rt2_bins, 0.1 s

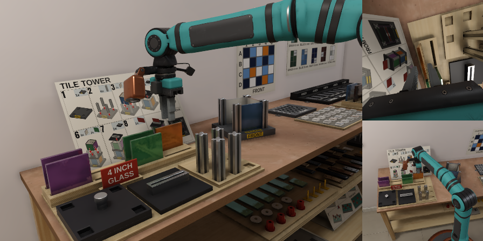R 626 355 140, 0 0 -100, -98 -19 0, 26. Base. Camera -189 708 371, 87 -42 -27, -45 -89 -5

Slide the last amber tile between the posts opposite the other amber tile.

0 128 128 128 128 128 128 195 128 128 128
